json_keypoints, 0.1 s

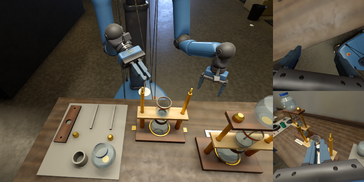R 591 -71 288, 80 42 -43, 47 -88 -1, 13. L 521 300 79, 9 0 -100, -71 -70 -6, 94. Base. Camera 983 -155 648, -67 9 -74, 15 99 -2
{"right": {"points": [495.3, -121.8, 339.0, 583.5, -56.6, 287.7, 598.7, -85.6, 287.5]}, "left": {"points": [510.4, 299.9, 198.2, 480.8, 259.8, 75.1, 561.8, 339.7, 82.4]}, "base": [0.0, 0.0, 0.000]}

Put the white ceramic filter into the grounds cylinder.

{"right": {"points": [508.2, -88.4, 356.6, 596.8, -24.7, 305.7, 607.0, -42.1, 305.6]}, "left": {"points": [510.4, 299.9, 198.2, 480.8, 259.8, 75.1, 561.8, 339.7, 82.3]}, "base": [-0.1, 0.1, 0.000]}
